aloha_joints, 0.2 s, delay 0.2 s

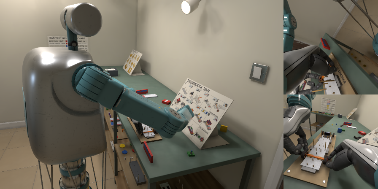R joints 61 25 -72 61 111 -66 -39, 463 -70 28, -49 21 -85, 38 92 1, 0, tips 12 36 124, 16 59 125, 6 44 74. L joints 65 26 -92 107 61 -44 -28, 365 -34 31, 27 -7 -96, 26 97 0, 0, tips 15 -35 125, 16 -56 125, 7 -44 75. Torso joints 360. Base. Camera -148 -810 600, 52 78 -35, 84 -54 4
[1.137, 0.456, -1.610, 1.872, 1.061, -0.763, -0.483, 0.00, 0.015, -0.035, 0.125, 0.016, -0.056, 0.125, 0.007, -0.044, 0.075, 1.063, 0.435, -1.249, 1.068, 1.931, -1.143, -0.675, 0.00, 0.012, 0.036, 0.124, 0.016, 0.059, 0.125, 0.006, 0.044, 0.074, 0.360, 0.000, 0.000, 0.000]

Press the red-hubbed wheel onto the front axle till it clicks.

[1.135, 0.457, -1.603, 1.867, 1.031, -0.758, -0.472, 0.07, 0.015, -0.035, 0.125, 0.011, -0.069, 0.128, 0.007, -0.044, 0.075, 1.053, 0.427, -1.254, 1.064, 1.933, -1.152, -0.677, 0.12, 0.026, 0.026, 0.124, 0.016, 0.061, 0.124, 0.006, 0.043, 0.074, 0.360, 0.000, 0.000, 0.000]
